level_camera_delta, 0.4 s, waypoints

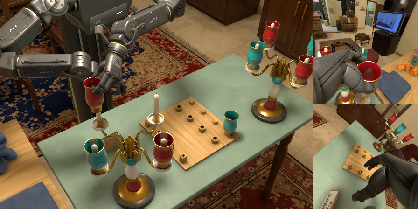R -174 839 988, 0 100 0, 91 0 42, 69, tips 12 -2 105, 20 79 106, 5 80 105, -8 33 56, -18 33 50. L -194 662 823, -68 69 -27, -35 3 94, 44, tips 13 -11 104, 20 -69 105, 6 -66 105, -9 -36 47, -19 -35 42. Base. Camera 1090, 0 67 74, 100 1 0

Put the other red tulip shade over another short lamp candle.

R500500500500500500501t500500500i500500500m500500500r500500499l500500500 L501547500500500500485t501482497i500509499m500511497r500500500l500500500 B500500500
